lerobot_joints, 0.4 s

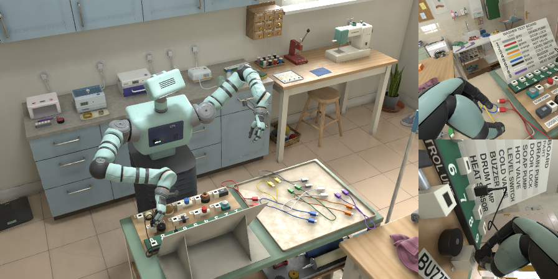R joints 93 53 -84 109 82 -130 121, 576 -219 63, 11 -59 -80, 97 -13 23, 0, tips 6 31 103, 13 49 106, 6 38 53. L joints 59 130 -40 120 155 -49 31, 425 334 247, 0 -50 -87, -100 0 0, 15, tips 12 -20 104, 13 -59 105, 6 -36 62. Torso joints 183. Base. Camera 1852 -491 1320, -77 33 -55, 40 91 -2
{"right_j1.pos": 93.0, "right_j2.pos": 53.2, "right_j3.pos": -84.1, "right_j4.pos": 108.7, "right_j5.pos": 81.6, "right_j6.pos": -130.4, "right_j7.pos": 121.4, "right_grip.pos": 0, "right_thumb_x.pos": 6.0, "right_thumb_y.pos": 31.2, "right_thumb_z.pos": 103.0, "right_index_x.pos": 13.4, "right_index_y.pos": 49.1, "right_index_z.pos": 106.0, "right_middle_x.pos": 5.7, "right_middle_y.pos": 37.6, "right_middle_z.pos": 52.9, "left_j1.pos": 58.6, "left_j2.pos": 130.3, "left_j3.pos": -40.3, "left_j4.pos": 119.9, "left_j5.pos": 154.9, "left_j6.pos": -48.9, "left_j7.pos": 31.3, "left_grip.pos": 19, "left_thumb_x.pos": 12.5, "left_thumb_y.pos": -19.9, "left_thumb_z.pos": 104.4, "left_index_x.pos": 13.0, "left_index_y.pos": -58.9, "left_index_z.pos": 105.0, "left_middle_x.pos": 5.5, "left_middle_y.pos": -36.1, "left_middle_z.pos": 61.9, "t1.pos": 183.2, "forward.pos": 0.0, "left.pos": 0.0, "turn_left.pos": 0.0}

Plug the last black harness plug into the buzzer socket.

{"right_j1.pos": 92.0, "right_j2.pos": 53.5, "right_j3.pos": -84.6, "right_j4.pos": 109.3, "right_j5.pos": 80.6, "right_j6.pos": -129.7, "right_j7.pos": 121.8, "right_grip.pos": 0, "right_thumb_x.pos": 16.3, "right_thumb_y.pos": 62.0, "right_thumb_z.pos": 87.1, "right_index_x.pos": 20.2, "right_index_y.pos": 15.1, "right_index_z.pos": 85.4, "right_middle_x.pos": 5.7, "right_middle_y.pos": 37.6, "right_middle_z.pos": 53.5, "left_j1.pos": 58.4, "left_j2.pos": 130.2, "left_j3.pos": -39.8, "left_j4.pos": 119.8, "left_j5.pos": 154.8, "left_j6.pos": -49.1, "left_j7.pos": 31.7, "left_grip.pos": 19, "left_thumb_x.pos": 12.5, "left_thumb_y.pos": -19.8, "left_thumb_z.pos": 104.4, "left_index_x.pos": 12.9, "left_index_y.pos": -58.7, "left_index_z.pos": 105.0, "left_middle_x.pos": 5.5, "left_middle_y.pos": -36.6, "left_middle_z.pos": 61.2, "t1.pos": 182.5, "forward.pos": 0.0, "left.pos": -0.1, "turn_left.pos": 0.0}
